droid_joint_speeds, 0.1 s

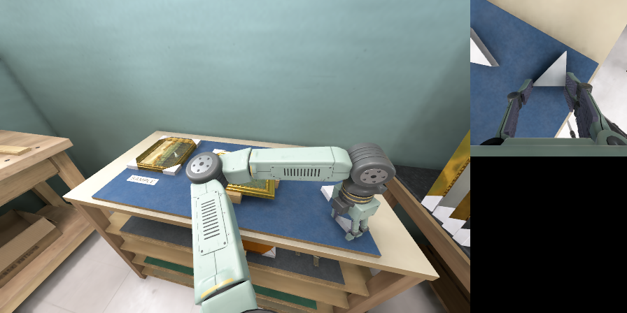R joints -42 95 71 125 82 90 -31, 613 -180 41, 15 -19 -97, -81 -59 0, 57. Torso joints 582. Base. Camera 238 31 479, 77 29 -57, 36 -93 0

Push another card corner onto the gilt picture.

[0.00, 0.01, -0.02, -0.01, -0.02, 0.01, 0.00, 0.53, 0.000, 0.000, 0.000, 0.00]
